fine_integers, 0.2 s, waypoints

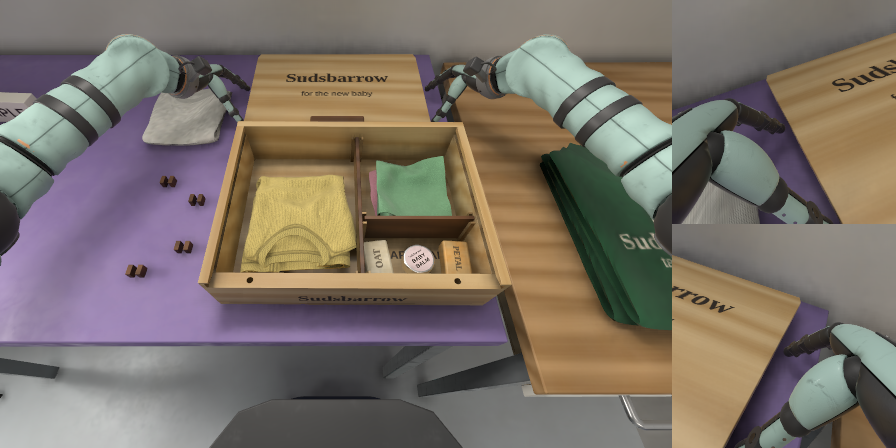R 731 -199 26, 3 53 -85, 100 -5 0, 81, tips 13 -10 103, 18 89 104, 3 112 99. L 732 192 26, 3 -53 -85, -100 -5 0, 81, tips 13 11 103, 18 -88 105, 3 -113 99. Base. Head 0 45. Camera 196 0 436, 52 0 -86, 0 -100 0
73141,-19879,2552,-19619,-18565,-5615,8060,1296,-1042,10305,1767,8883,10433,301,11167,9885,73225,19219,2647,19554,-18589,5685,8060,1295,1093,10304,1790,-8762,10475,300,-11260,9890,0,0,0,-5,7855

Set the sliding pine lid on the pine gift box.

73099,-19493,2131,-19626,-18566,-5620,8060,1290,-1029,10308,1762,8904,10427,311,11097,9885,73294,18919,2222,19559,-18591,5693,8060,1289,1029,10310,1794,-8920,10374,307,-11255,9896,-9,0,0,12,7851
